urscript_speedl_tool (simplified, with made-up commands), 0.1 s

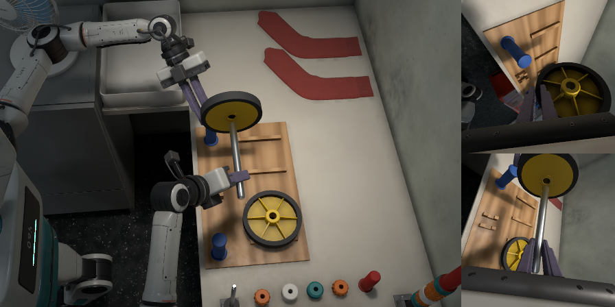R 55 1083 535, 58 65 50, 71 -70 7, 18. L -31 1118 727, 43 64 -63, 86 -50 9, 13. Base. Camera 1303, 3 87 49, 100 -3 0

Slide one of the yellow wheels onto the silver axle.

right: speedl(in_tool([0.000, 0.000, 0.000, 0.00, 0.00, 0.00]), a=5)
right: rq_move(255)
left: speedl(in_tool([-0.050, -0.001, 0.042, 0.04, -0.02, 0.07]), a=5)
left: rq_move(255)
set_base([0.000, 0.000, 0.00])
